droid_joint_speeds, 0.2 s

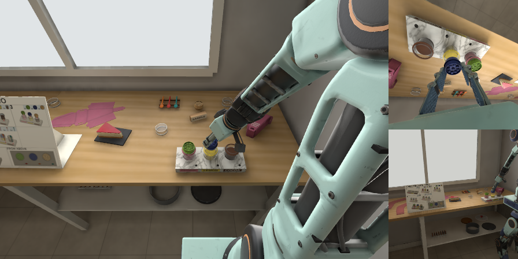R joints 11 9 11 138 41 18 -72, 433 65 997, 33 23 -91, -57 82 0, 45. Torso joints 400. Base. Camera -1 135 1535, 67 0 -74, 0 -100 0

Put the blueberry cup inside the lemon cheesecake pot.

[0.13, 0.13, 0.13, 0.06, 0.28, -0.15, -0.33, 0.69, 0.000, 0.000, 0.000, 0.00]
